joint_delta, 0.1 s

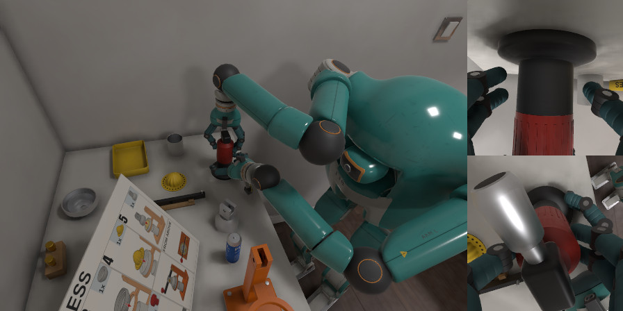R joints 126 -17 103 129 -95 -95 129, 379 -330 113, 0 1 -100, -81 58 1, 44, tips 0 -30 144, 12 32 146, -12 32 146. L joints 83 8 -65 86 -117 39 84, 377 -324 40, -2 -86 -51, 100 -3 0, 74, tips 0 46 145, 12 -45 147, -12 -45 147. Torso joints 419. Camera 734 198 666, -44 -59 -68, -83 55 6

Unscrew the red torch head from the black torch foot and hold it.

R505501494500493497501485t500531488i500474493m500474493 L500501500501499500501499t500500500i500500500m500500500
